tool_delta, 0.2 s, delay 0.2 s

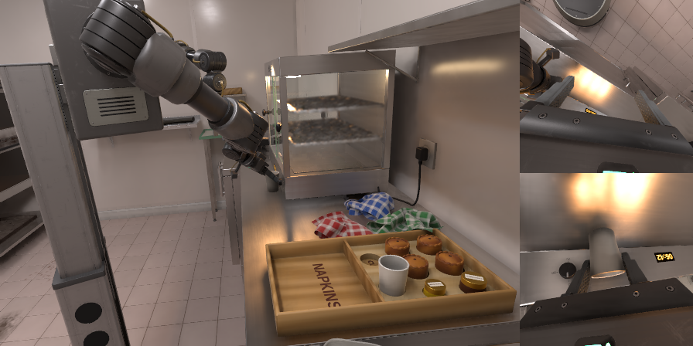R 20 397 1197, 63 71 33, -46 0 89, 54. L -179 231 1284, 0 100 0, -43 0 90, 110. Base. Camera 456, -2 30 95, 100 7 0

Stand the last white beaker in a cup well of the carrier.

R501499483500500500498 L500500500 B500500500
